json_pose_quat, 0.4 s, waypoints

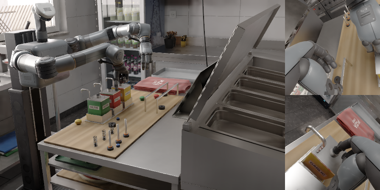R 530 48 146, 1 -8 -100, -16 98 -8, 59, tips 17 -5 123, 28 97 125, 6 44 75, -13 40 67. L 622 175 241, -1 0 -100, -57 82 1, 36, tips 17 -21 124, 26 -73 124, 6 -73 124, -13 -40 67. Base. Camera 1389 -1451 649, -41 86 -31, 90 43 -2
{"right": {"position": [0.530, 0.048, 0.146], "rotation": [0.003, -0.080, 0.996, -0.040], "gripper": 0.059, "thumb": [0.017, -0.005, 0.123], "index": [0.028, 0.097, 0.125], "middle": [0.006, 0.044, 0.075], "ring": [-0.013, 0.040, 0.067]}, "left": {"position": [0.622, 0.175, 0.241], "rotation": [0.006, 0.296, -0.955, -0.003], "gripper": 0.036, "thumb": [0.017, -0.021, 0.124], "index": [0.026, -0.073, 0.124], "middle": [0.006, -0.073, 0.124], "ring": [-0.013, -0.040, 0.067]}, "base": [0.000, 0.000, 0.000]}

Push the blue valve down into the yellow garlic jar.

{"right": {"position": [0.531, 0.049, 0.168], "rotation": [0.004, -0.079, 0.995, -0.052], "gripper": 0.055, "index": [0.028, 0.090, 0.126], "middle": [0.006, 0.044, 0.074]}, "left": {"position": [0.624, 0.175, 0.240], "rotation": [0.007, 0.296, -0.955, -0.004], "index": [0.026, -0.073, 0.125], "middle": [0.006, -0.073, 0.125]}}
